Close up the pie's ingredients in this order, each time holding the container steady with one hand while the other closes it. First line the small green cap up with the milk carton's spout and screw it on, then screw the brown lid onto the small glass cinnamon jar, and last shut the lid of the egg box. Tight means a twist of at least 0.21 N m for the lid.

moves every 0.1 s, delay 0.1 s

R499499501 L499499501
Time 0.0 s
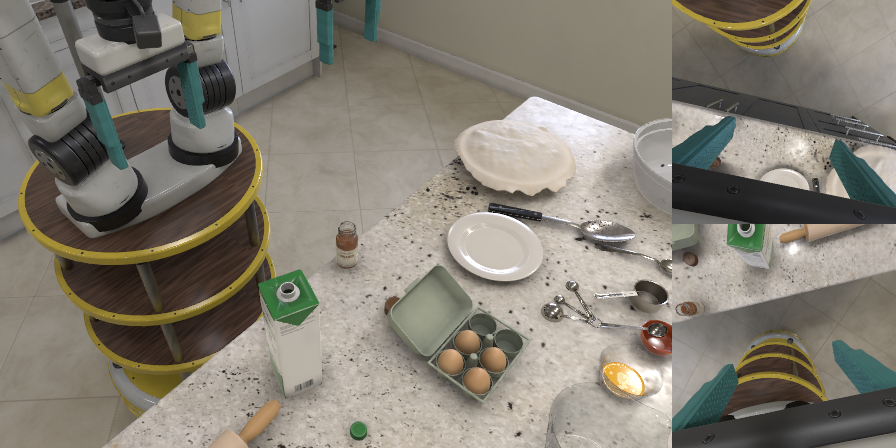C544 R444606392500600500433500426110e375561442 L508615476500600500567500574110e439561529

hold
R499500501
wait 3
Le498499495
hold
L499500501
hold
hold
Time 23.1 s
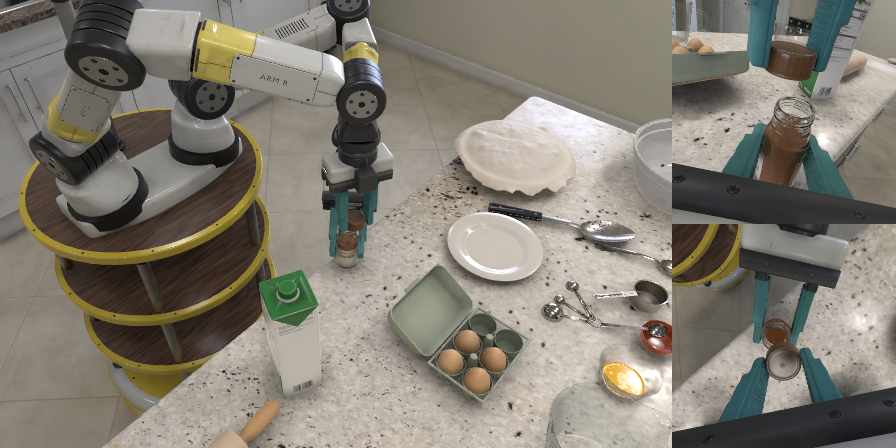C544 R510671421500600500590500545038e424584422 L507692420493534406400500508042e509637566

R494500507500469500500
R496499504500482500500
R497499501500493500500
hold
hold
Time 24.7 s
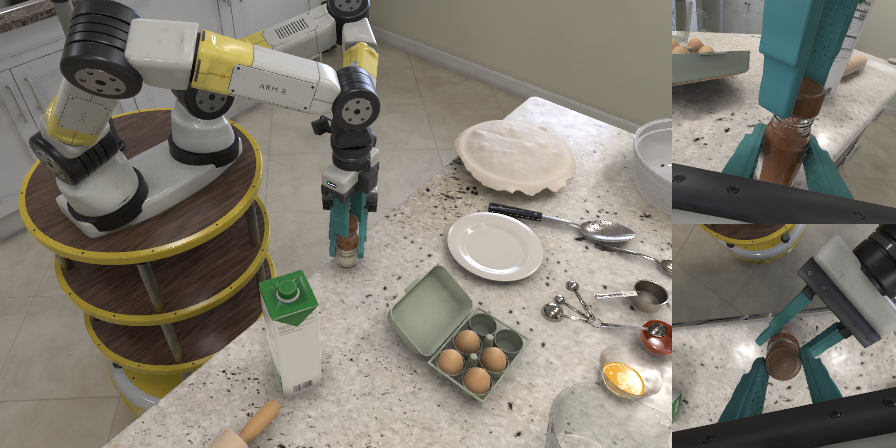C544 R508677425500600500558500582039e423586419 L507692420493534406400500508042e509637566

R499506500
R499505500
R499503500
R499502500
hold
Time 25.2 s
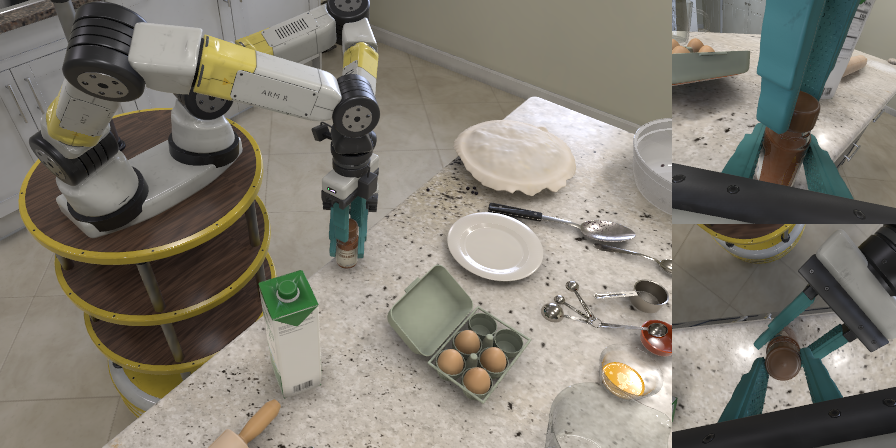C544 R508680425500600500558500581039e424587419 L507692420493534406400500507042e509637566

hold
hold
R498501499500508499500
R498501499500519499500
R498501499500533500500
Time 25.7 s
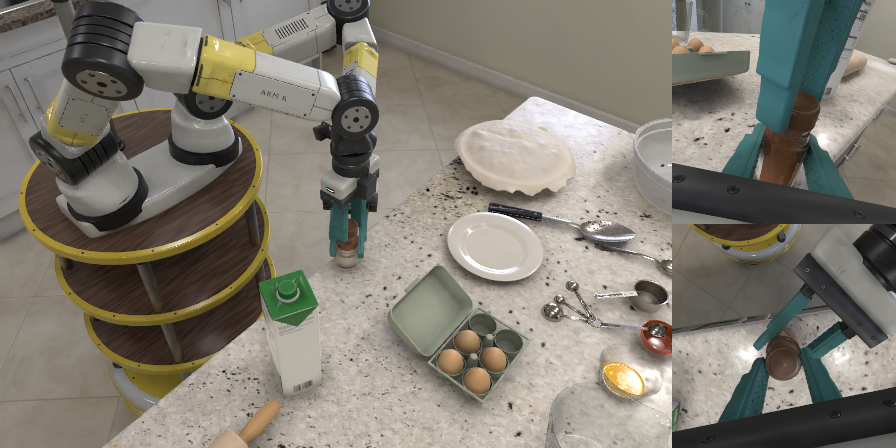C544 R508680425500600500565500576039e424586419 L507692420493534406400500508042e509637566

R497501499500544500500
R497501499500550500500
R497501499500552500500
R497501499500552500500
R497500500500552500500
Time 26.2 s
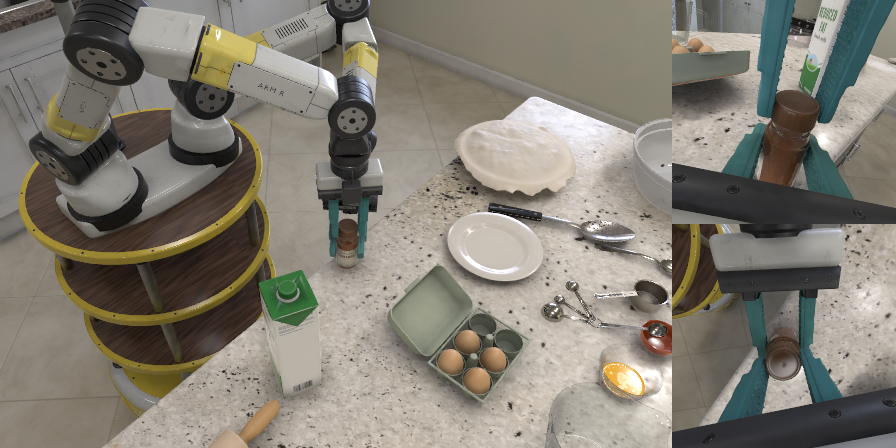C544 R507680424500600500600500492039e424583426 L507692420493534406400500508042e509637566

R497500500500552500500
R497500501499552500500
R497500501500552500500
R497500501500552500500
R498500501500552500500
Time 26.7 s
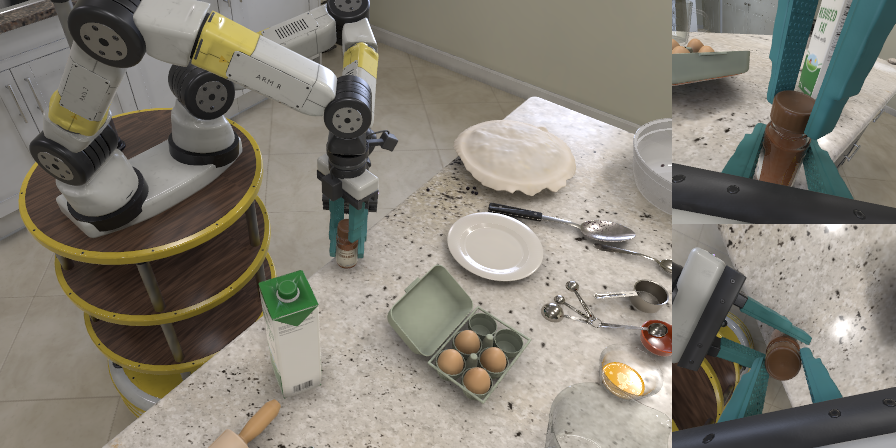C544 R507680425500600500557500418039e424580432 L507692420493534406400500508042e509637566

R498500501500551500500
R498500501500551500500
R499500501500552500500
R499499501500552500500
R499499501500551500500
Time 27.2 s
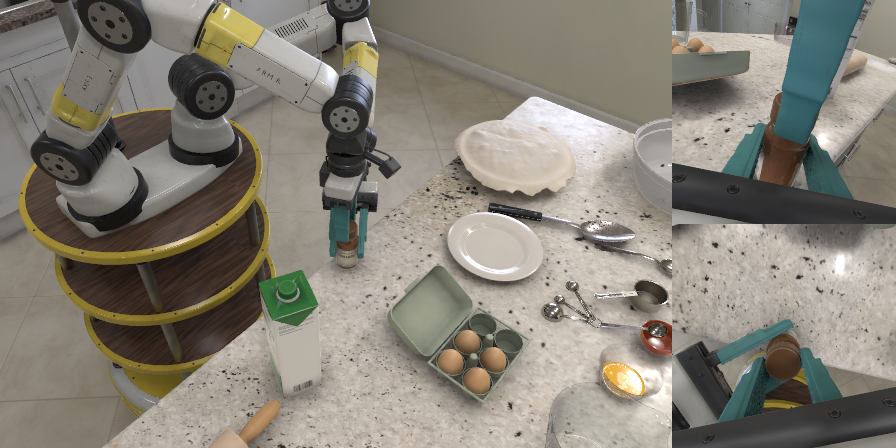C544 R507680426500600501463500407039e426579440 L507692420493534406400500508042e509637566

R500499501500551500500
R500499501500551500500
R500499501499552500500
R500499501499552500500e508502518
R500499500500551500500e508503518
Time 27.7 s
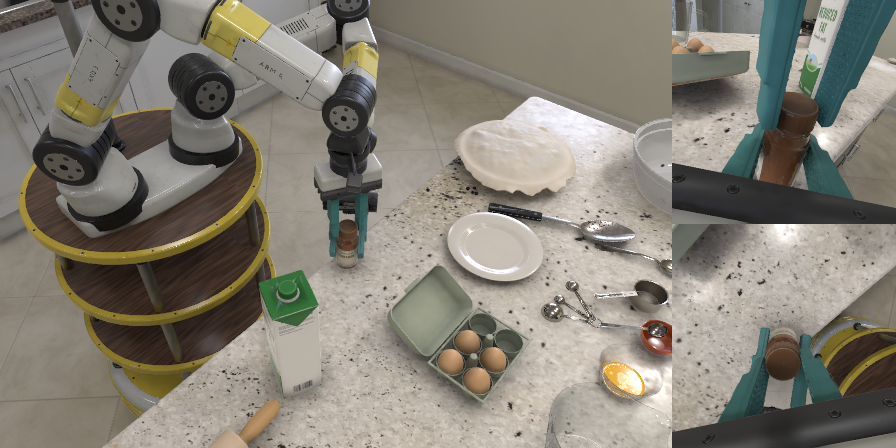C544 R507680426500600500402500478039e428578447 L507692420493534406400500508042e509637566

R500499500500551499500
R500499499499551500500
R500498499499548500500
R500498499500538500500
R500498499500527500500
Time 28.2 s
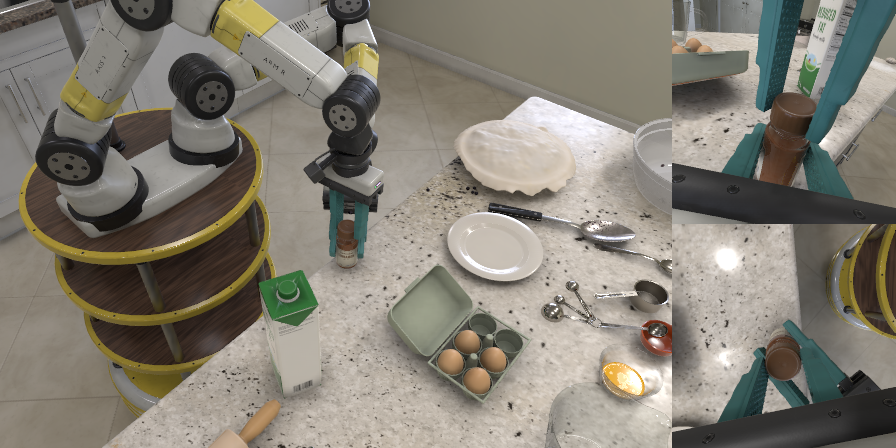C544 R508680426500600500426500568039e432580457 L507692420492534406400500509042e509638566

R499498499500514500500
R499499500499505499500
hold
hold
R499499500500501500526 L499500500500499500533
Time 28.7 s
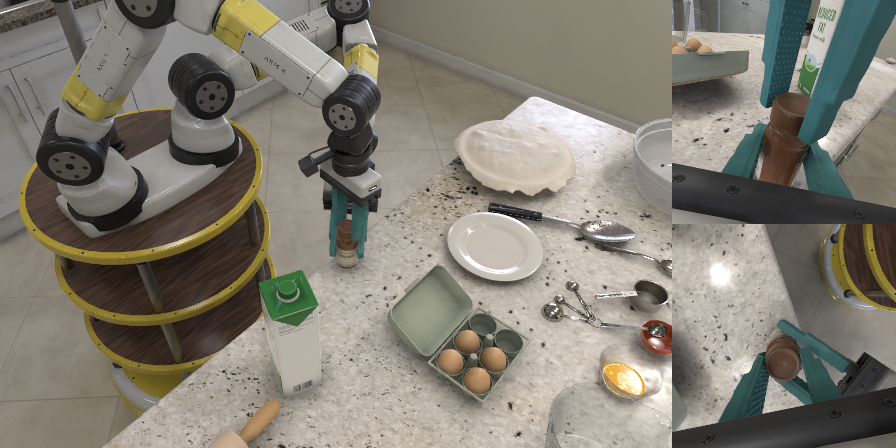C544 R508680426500600500435500576038e432580458 L507692420492534406400500509042e509639567

hold
hold
hold
hold
L498499500
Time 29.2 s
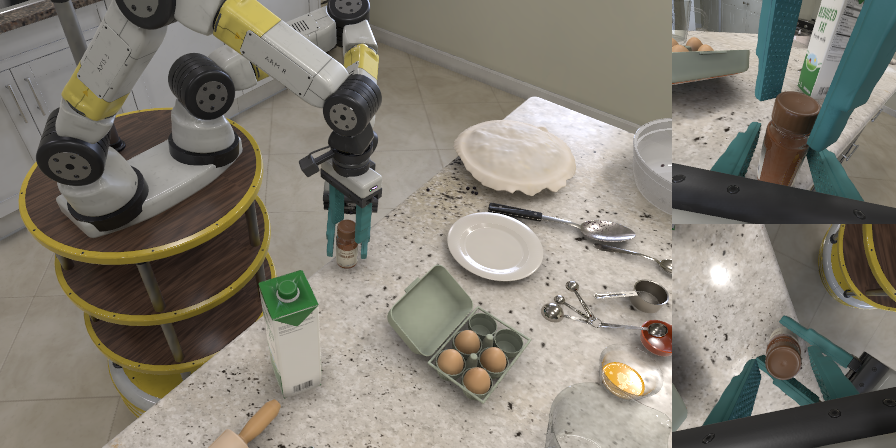C544 R508680426500600500435500576064e432580458 L507692420492534406400500508065e509639567

R498499500
hold
L499498501
R499495500500496500500 L499495508
R498488500500490500500 L500492517
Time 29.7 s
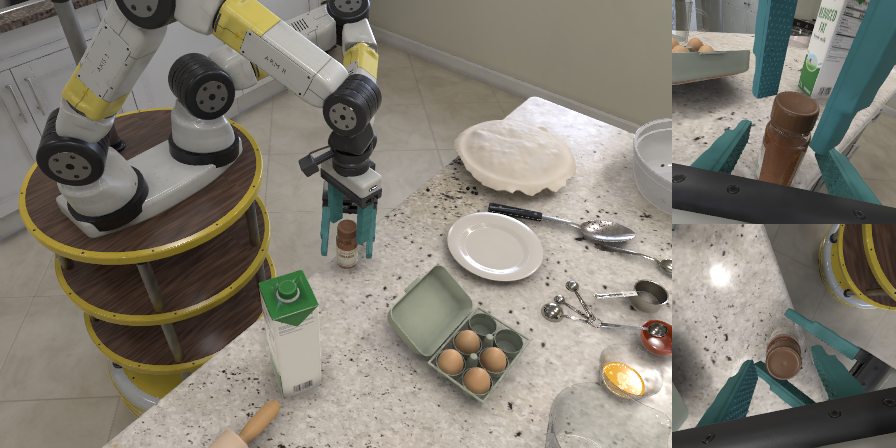C544 R508680426500600500434500575064e432580458 L507691421493534406400500508075e508638568

R498480500500483500500 L504486527
R499475499500477499500 L510480533e478517537
R498479497501473500500 L521478526501500500500e484517527
R497487493501472500500 L531478513503500500500e495511509
R498496485500468500500 L540478502506500500500
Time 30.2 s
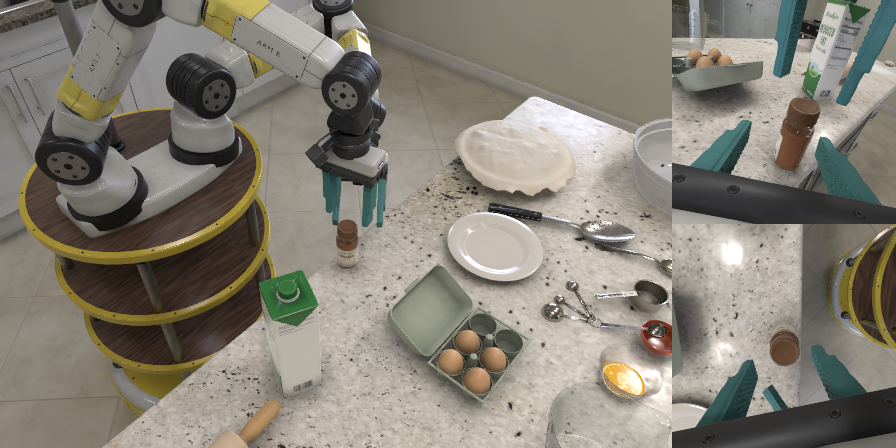C544 R508670425500600500411500545064e429577455 L515683434493535407400500507075e500642582

R496501480500463500500 L544479496508500499500
R495504476498460500500 L543483487511500499500
R496504473495458499493 L540488479513500499460e521469456
R497505471489458497500 L537495470514500498460e522472446
R498504471484458493500 L535500464514500498460
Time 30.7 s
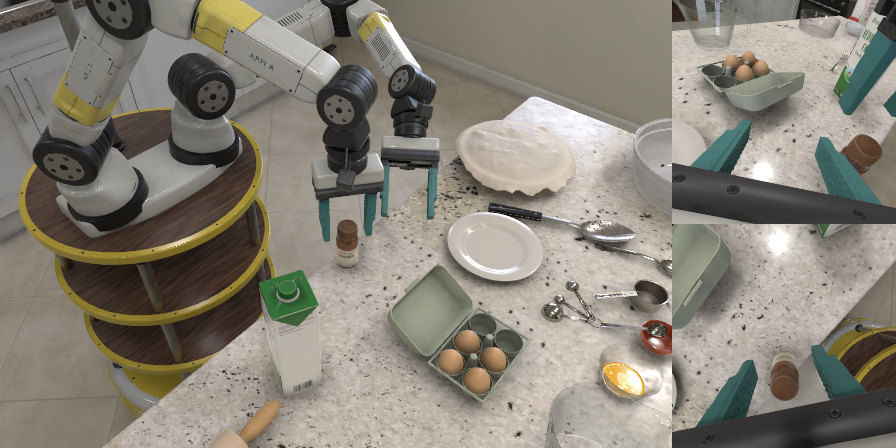C544 R507671413502600495403501474064e427578446 L538674428493552415400499508075e506633569

R500503471481458488500 L534502461514499498460
R501503471480459484493 L533502460513499498460e516485430
R502505473481464480500 L533503459513499498468e514494427
R502509478484471478493 L534504460514499498500e510500422
R501515483487481479500 L533503461514499498500e505505418
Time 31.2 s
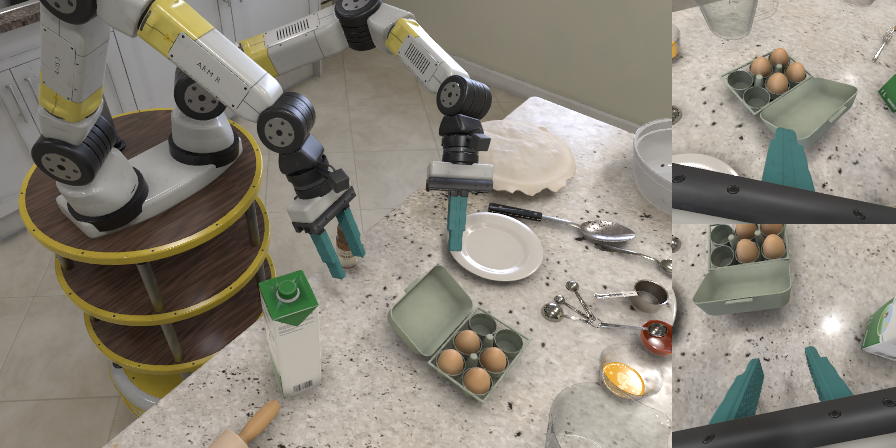C544 R508675397540588475446500416043e411570443 L557676406493572431400499509000e516624533

R500520488490490481493 L530503462512499498500e499511416
R498524493493496485500 L523508465510499498500e494516423
R496525496496499490493 L514512469507499498500
R497522497 L503517475504499498500
R497517498500501498493 L495520480
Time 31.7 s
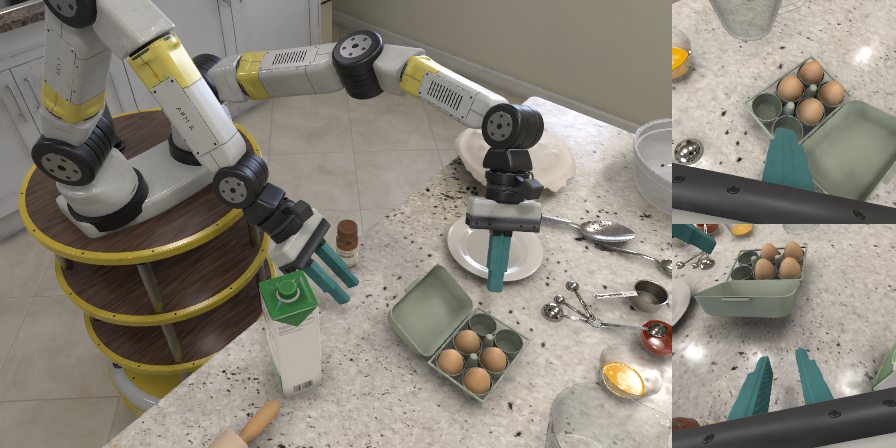C544 R508687392565570471459500409029e413571442 L569680387495583445400499508000e515630493

R498510500 L493518486
R498504500500500500493 L493513490
L495508494
R499499500500500500494
L499500500
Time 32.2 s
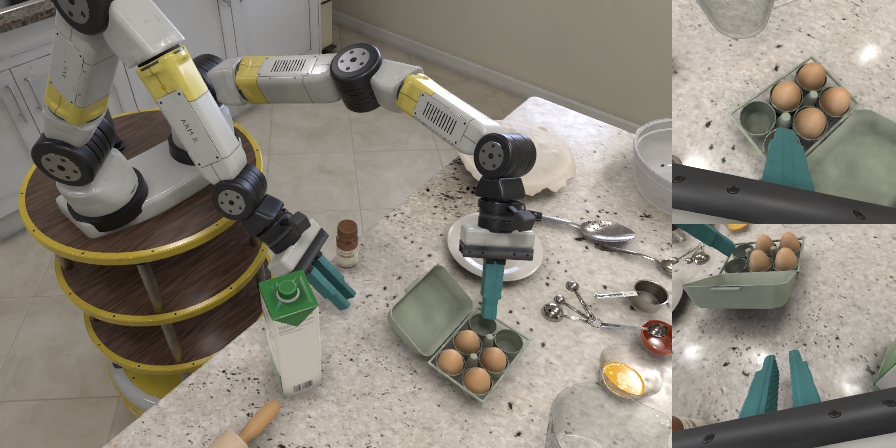C544 R508691392565570470459500409008e417573441 L567688381496584446400500507000e514633487

R499499500500500500497
hold
hold
L498499501
hold
L498501501
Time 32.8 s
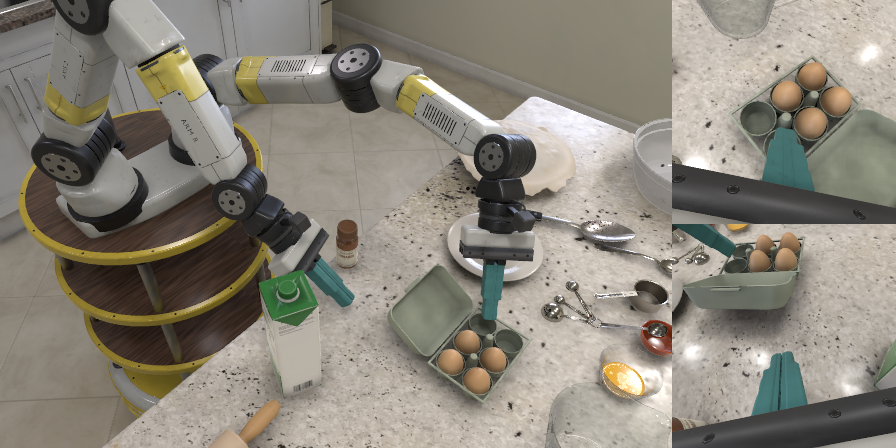C544 R508691392565570471459500409000e417573441 L567688381496584446400500507000e514634487

L498505501
L497510501
L496515501
L496516501
L497513500
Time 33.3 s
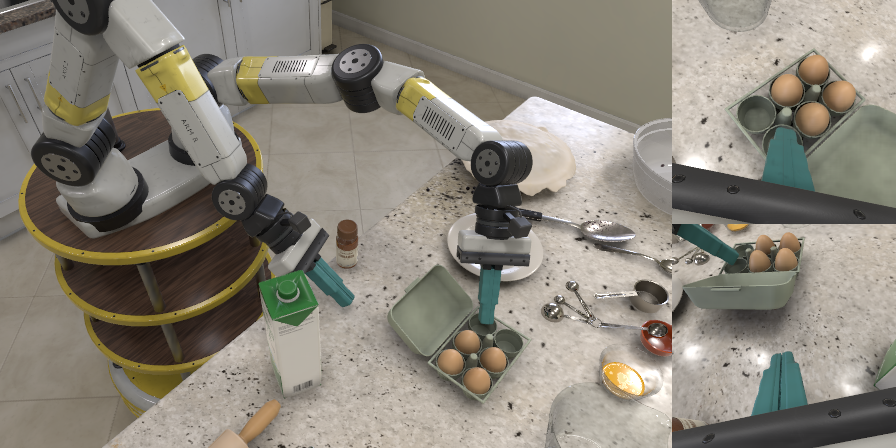C544 R508691392565570471459500409000e417573441 L566693381496584446400500507000e514635488

L497508500
hold
hold
L499499501
hold
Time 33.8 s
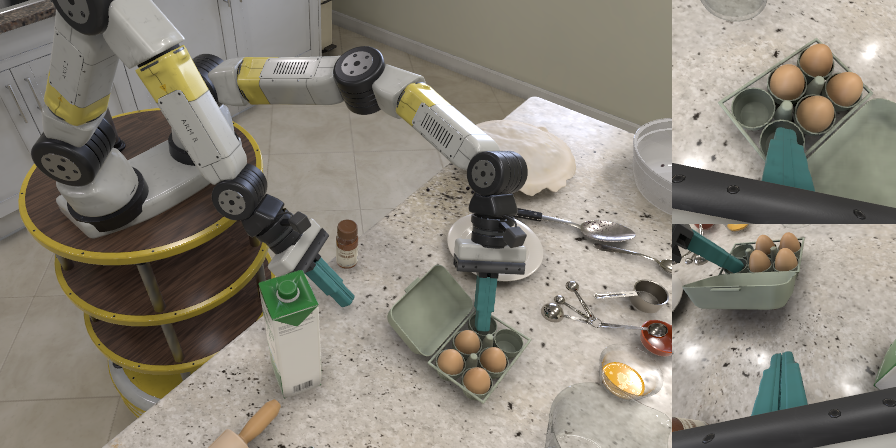C544 R508691392565570470459500409000e417573441 L566697381496584445400500507000e515636489

L497499501
L494499502500499500500
L491499504500496500500e502497510
L488498506500494500500
L484498507500493500500
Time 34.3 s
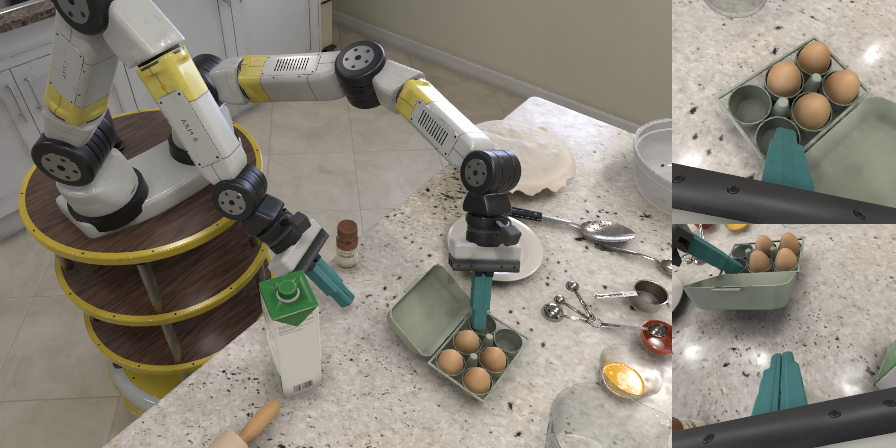C544 R508691392565570471459500409000e417573441 L564697382498584445400500503000e516635492

L482500507500493500500
L482500507500493500500
L483500506500493500500
L486500505500494500500
L491499504
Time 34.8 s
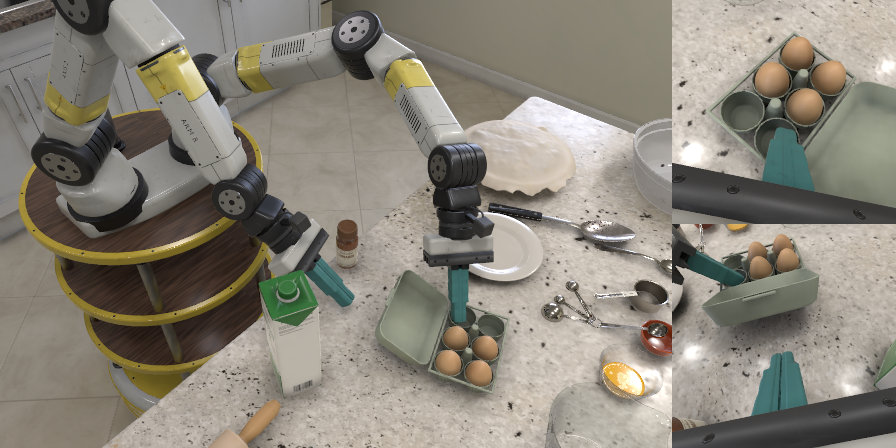C544 R508691392565570471459500409000e417573441 L555696386507583445401500489000e514622502

L495494502
L498485500501500501500
L501479500499501500500e500500499
L503482502497504499500e504507506
L507491508493509500500
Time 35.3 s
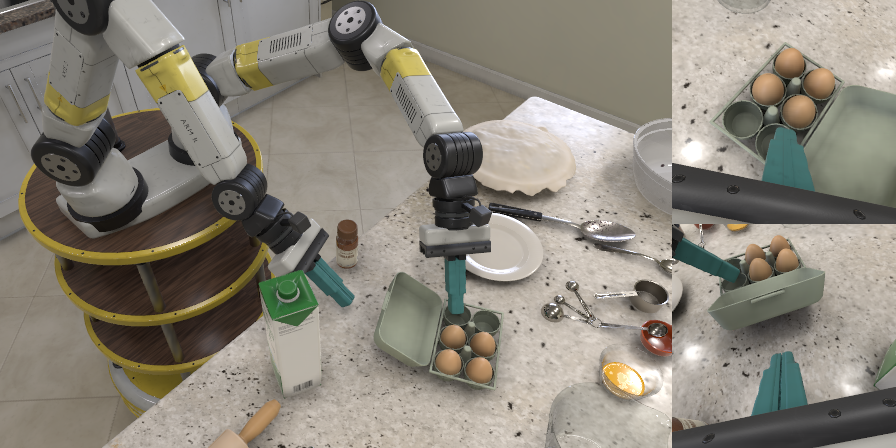C544 R508691391565570471459500409000e418573441 L555690387506583445401500489000e513620503

L512498513488515500500
L517502518484520501500
R499499501 L517503521481522502500
L516505521482522503540
L513508518484519504540
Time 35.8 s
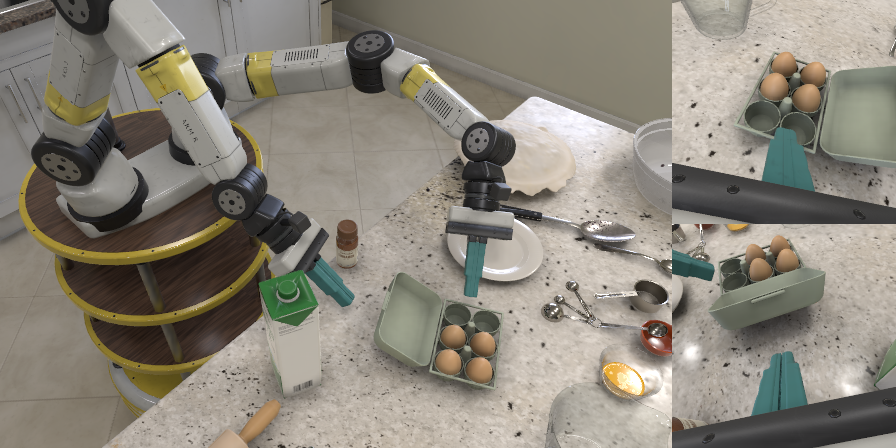C544 R508691392565570470459500409000e417573441 L563690395484566427402500521000e521640516

L507510512489514503540
R498500500 L502509507494507502540
L499505502497503501540
L499503501499501500540
R499499500 L498500500500500500540
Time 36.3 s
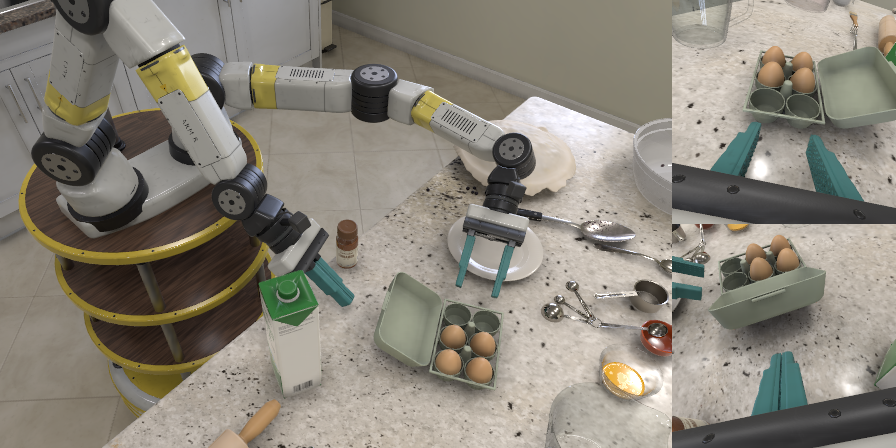C544 R508691392565570471459500409000e417573441 L567695400468554422408500538064e522657512

L498499500501500500535
hold
hold
hold
R502501499 L498499499500499500500
R507502497 L498500498
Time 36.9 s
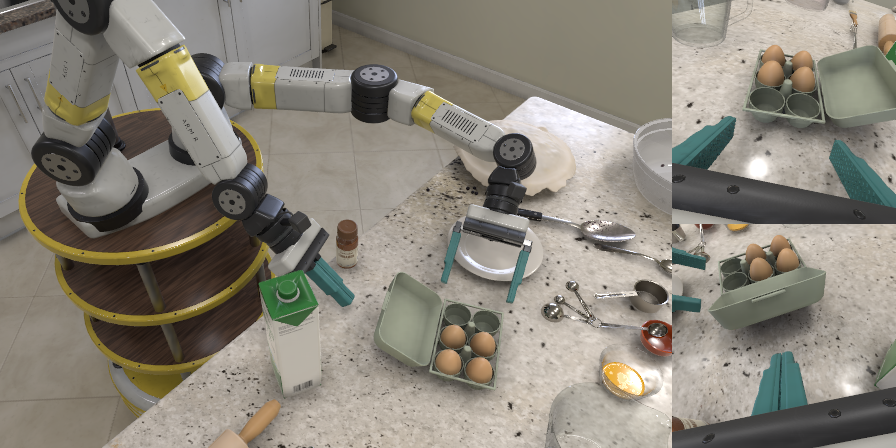C544 R508691392565570470459500409000e418573441 L566695400468554423408500538110e522657511

R514504493499500499500 L498502497500498500500
R520506491499500498500 L497504496500497500500
R522507491499500498500 L497504495500497500500
R520505491499500498500 L496503495500497500500e500507501
R514501493 L496503495500497499500e500507501
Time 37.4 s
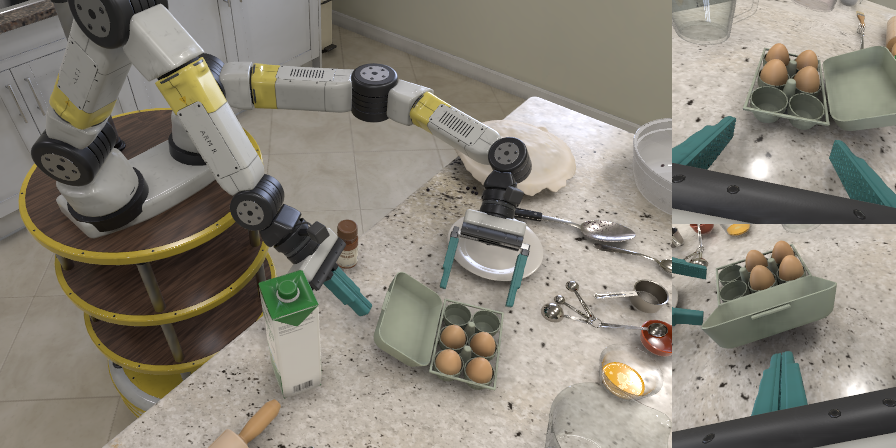C544 R517694388567568470459500409000e425578439 L566697398471554421406500535110e522657513

R509496495 L497503495e500504500
R506486497500500500500 L497502496500498500500
R505478497501500501500 L497501498
R506475497501500502500 L498500500
R508476496501500503500
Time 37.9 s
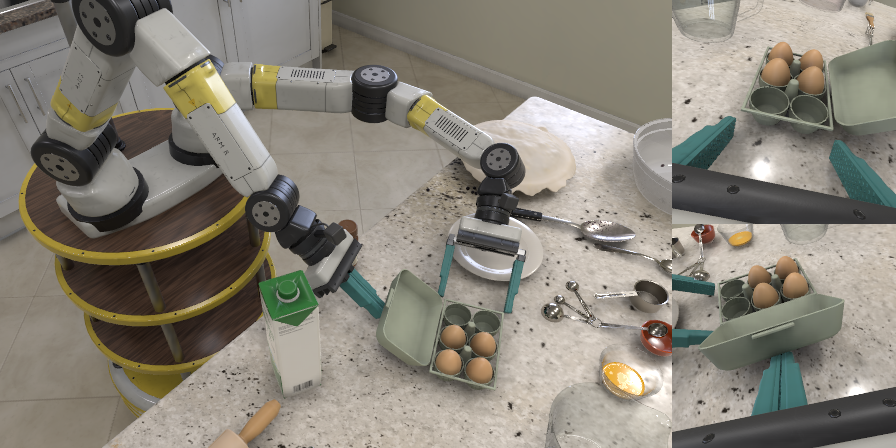C544 R523690385567568470459500409000e424579436 L565699396474555420405500531110e522659515

R511477496501500503500 L499500499
R510480495501500502500 L498499498
R507486496501500502500 L496499495
R504492498501500501500 L496499491
L495500489
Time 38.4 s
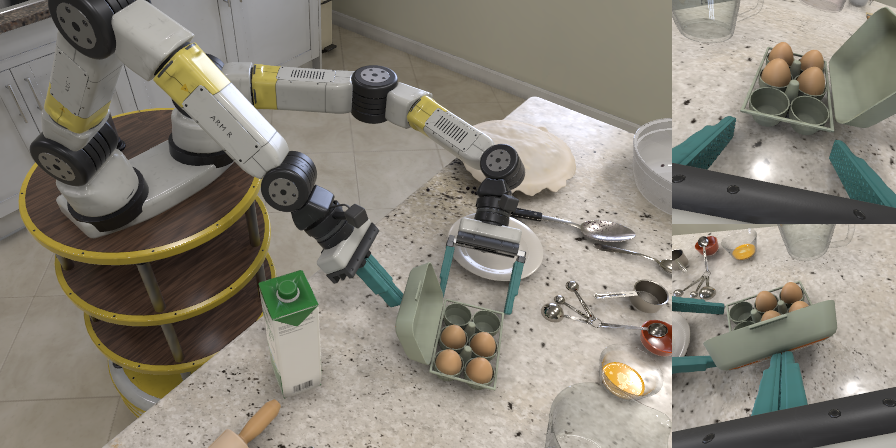C544 R528679383563572471459500409000e420577432 L565699395474555420405500531110e522659514

L495500489
R499499500 L496500493
L497499496
L497499498
hold
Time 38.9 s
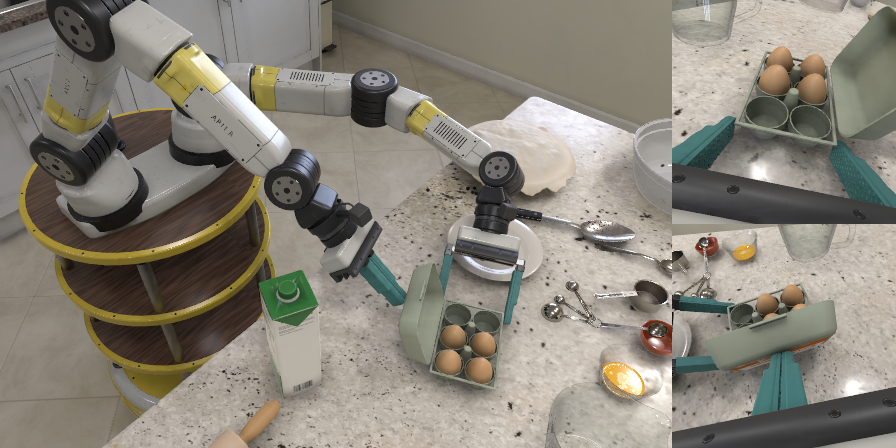C544 R529678383563572471459500409000e420578431 L564699390474555420405500531110e522659510

hold
L499498500500500500496
hold
hold
L498499500
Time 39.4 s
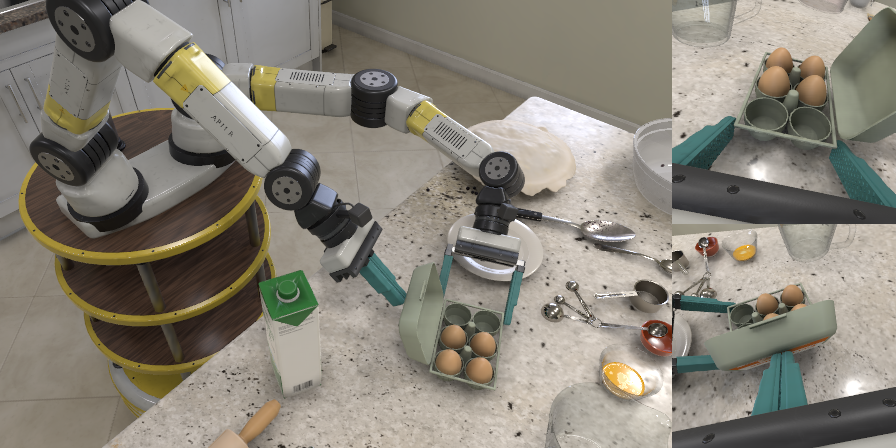C544 R529678383563572471459500409000e420578431 L563699390474555420405500531106e522659510

L498499500500500499496
hold
L498499500500500500496
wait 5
L497499500
hold
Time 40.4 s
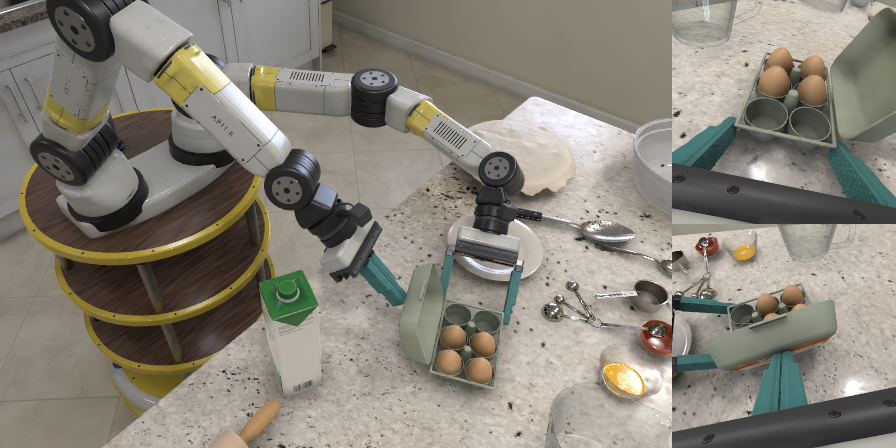C544 R529678383563572471459500409000e420578431 L563699390474555420405500531105e522659510

hold
hold
R500497499
R503494497500500501500
R508491496
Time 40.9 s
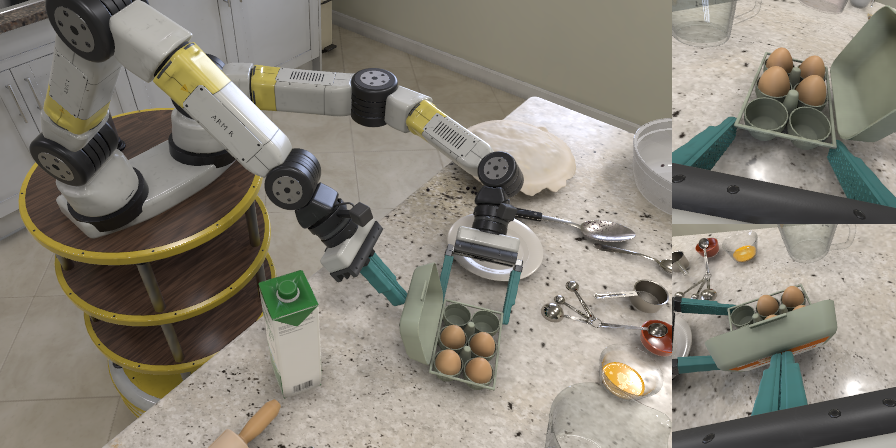C544 R529678382563572471459500409000e419578431 L563699390474555420405500530105e522659511

R513490495501500502500
R518489492502500503500
R522490491502500503500
R525493491501500503500
R527497491501500503500
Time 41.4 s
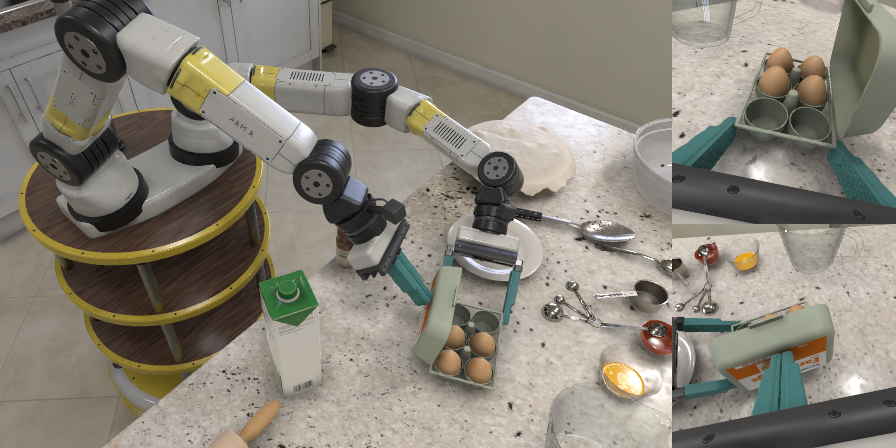C544 R539673378559576473459500409000e423582425 L563699390474555420405500531105e522659511

R526502490501500503500
R525505490502500502500
R523509491502500502500
R520512492501500503500
R517513493501500503500
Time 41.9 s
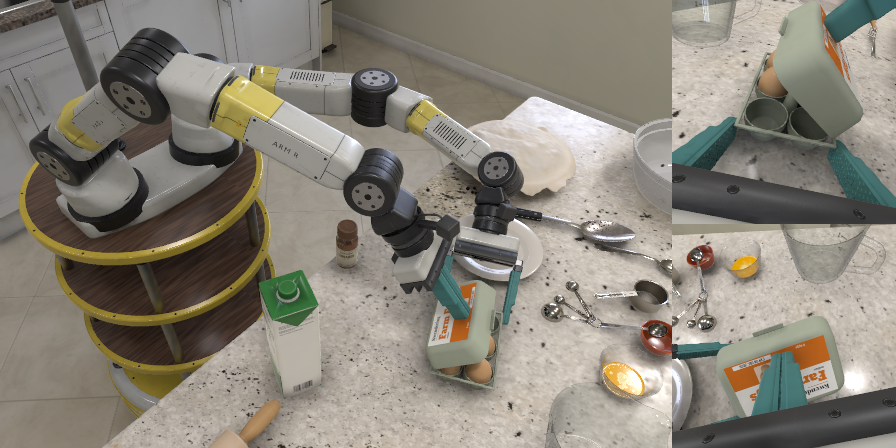C544 R554676373554581476459500409000e435596420 L563699390474555420405500531105e522659511

R514513494501500502500
R511513495501500502500
R508511497501500502500
R504508498
R501505499
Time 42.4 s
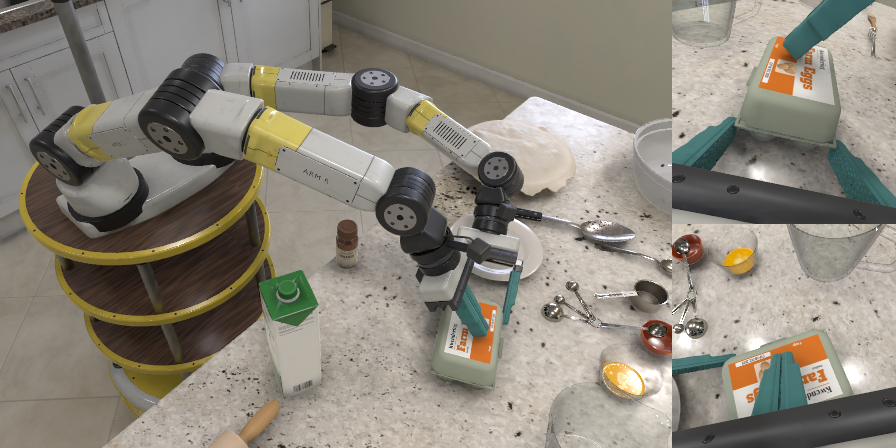C544 R561683370550584478459500409000e445610417 L563699390474555420405500531105e522659511

R500501499500500500500
hold
hold
R498501500
L498499500500500500510
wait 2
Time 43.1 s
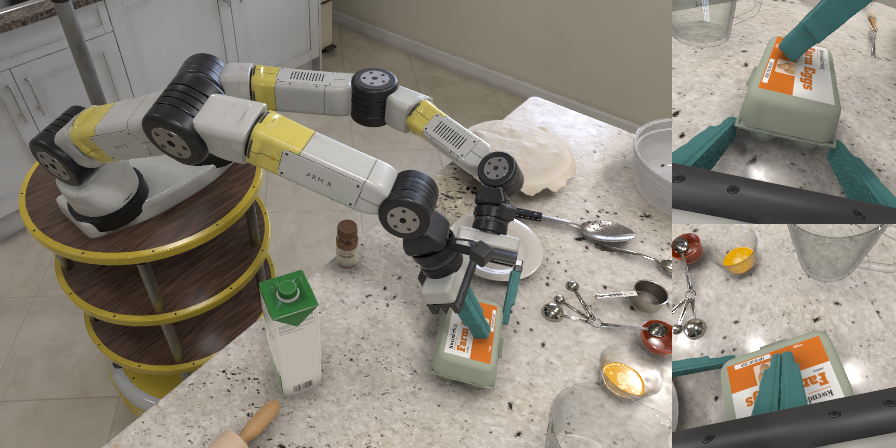C544 R562684370550584478459500409000e446612417 L563699390474555420405500531105e522659511

hold
hold
L499499500
L499499501
R495496502 L500498505
R490489504500500500540 L501497509
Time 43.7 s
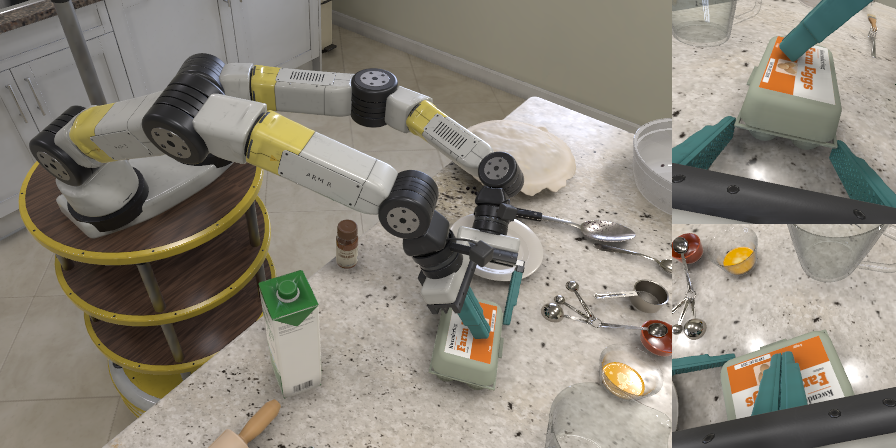C544 R562684370550584478459500409000e446612417 L563699390474555420405500531110e522659510

R482475507500500500540 L502496515
R476464509500500500540 L503494518
R472458511500500500540 L502488517
R471459511500500500540 L500480515
R475465509500500500540 L500468517e500487512
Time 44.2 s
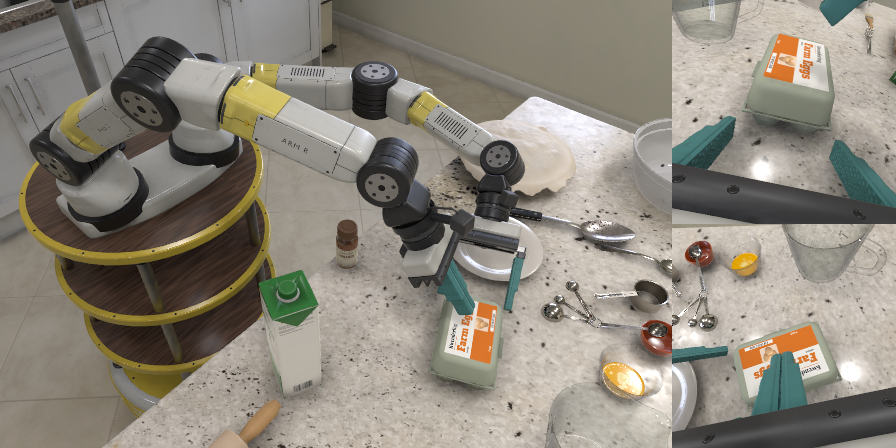C544 R551667375550584477459500409000e433593421 L565695398474554420405500531110e523655518

R481473507500500501540 L499459520e499483515
R489484504500500501540 L499458521
R495493502500500500540 L498462518
R497498500501500500530 L498472513
L499483507
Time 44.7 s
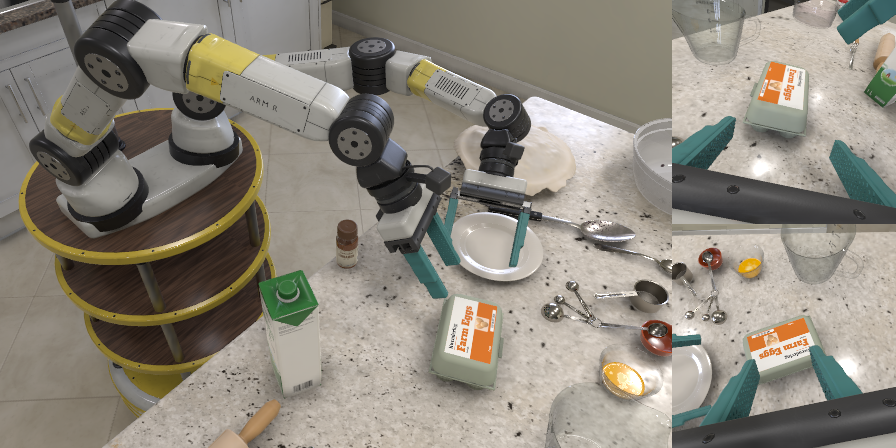C544 R544658377550584477459500409070e428587423 L566677407474555420405500530110e522646525

L499493503
hold
L498499500
hold
hold
